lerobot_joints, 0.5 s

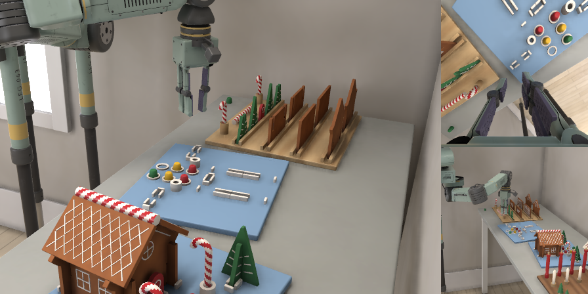R joints 80 101 -73 130 -71 96 88, 561 -78 117, 0 -1 -100, -57 -82 1, 29. Torso joints 618. Base. Camera 1005 -1017 474, -34 85 -40, 92 39 3
{"j1.pos": 80.1, "j2.pos": 101.1, "j3.pos": -72.7, "j4.pos": 130.3, "j5.pos": -70.5, "j6.pos": 96.1, "j7.pos": 87.9, "grip.pos": 24, "t1.pos": 617.7, "forward.pos": 0.0, "left.pos": 0.0, "turn_left.pos": 0.0}

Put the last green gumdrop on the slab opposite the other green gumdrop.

{"j1.pos": 63.1, "j2.pos": 106.9, "j3.pos": -72.8, "j4.pos": 134.3, "j5.pos": -65.9, "j6.pos": 90.0, "j7.pos": 109.6, "grip.pos": 24, "t1.pos": 616.6, "forward.pos": 0.0, "left.pos": -0.1, "turn_left.pos": 0.0}
